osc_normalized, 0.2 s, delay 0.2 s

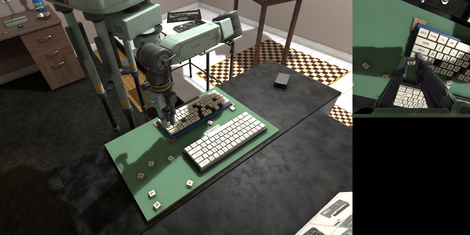R 528 -249 83, 1 -1 -100, -2 100 -1, 16. Base. Camera 949 -620 635, -51 51 -69, 77 63 -10

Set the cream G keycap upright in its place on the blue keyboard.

[0.040, 0.281, -0.002, 0.004, 0.002, 0.554, 0.83, 0.000, 0.000, 0.000]
